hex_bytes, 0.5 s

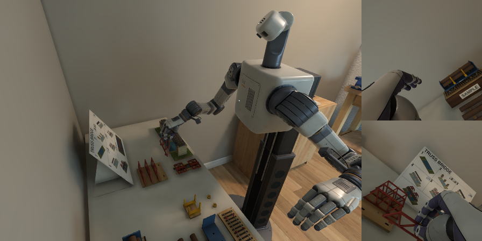R -69 625 862, -32 94 -13, -85 -35 -39, 0, tips 15 41 124, 21 56 124, 5 56 123, -10 40 66, -22 39 59. L 313 450 290, -53 82 -24, 74 58 34, 96, tips 15 12 123, 21 -106 124, 4 -106 125, -13 -107 122, -28 -104 102. Base. Camera 778, 0 51 86, 100 -1 0

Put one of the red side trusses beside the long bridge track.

4E35C4650B758247FBFFF800800800800800800800800800800800800800800800800800800800800800000800800800800800800800800800800800800800800800800800800
